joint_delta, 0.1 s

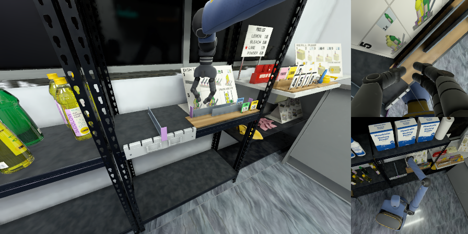R joints 143 6 -130 88 -61 53 -93, 776 27 123, 1 -2 -100, -19 -98 2, 14, tips 0 -19 176, 15 18 178, -15 18 178. Torso joints 265. Base. Head 14 29. Camera 143 21 348, 85 22 -48, 25 -97 0

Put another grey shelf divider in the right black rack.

R473527493458431486526501t500499500i500500500m500500500 B500500500
